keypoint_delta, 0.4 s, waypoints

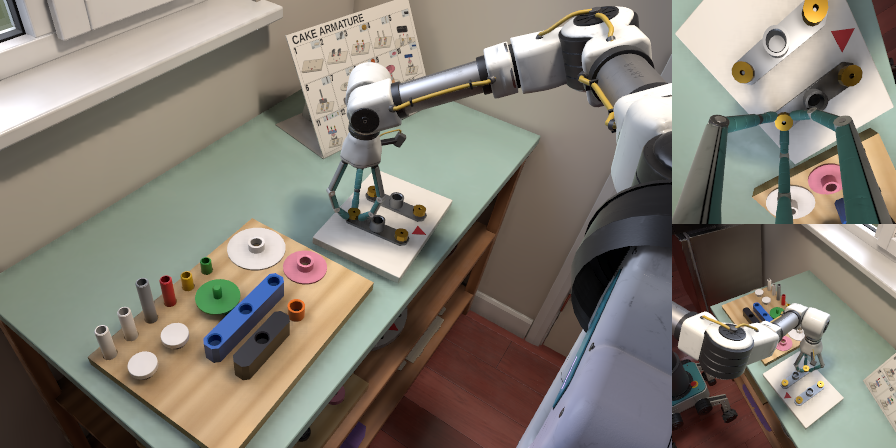R 90 784 869, 0 100 0, -13 0 -99, 21, tips 0 -17 198, 16 8 199, -14 9 199. Base. Camera 830, 5 69 73, 100 -7 0

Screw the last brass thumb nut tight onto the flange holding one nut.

R500500500519500470481500531t500516494i475489490m523486490
